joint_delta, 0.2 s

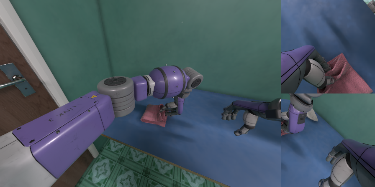R joints 116 75 -75 126 67 -70 47, 499 -254 903, 0 1 -100, 99 13 0, 50, tips 15 14 125, 21 79 125, 4 79 125, -13 80 122. L joints 119 -5 -87 51 76 -97 -41, 577 -9 825, 9 73 -67, 6 67 74, 3, tips 16 -36 125, 20 -54 125, 4 -54 124, -12 -49 122. Torso joints 303. Base. Head 14 36. Camera 203 22 1201, 79 20 -58, 25 -97 0

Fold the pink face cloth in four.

R500500500500500500500501t500500500i500500500m500500500r500500500 L498500503500501504501497t501483493i500509497m501503499r500500500 B500500500 E501500
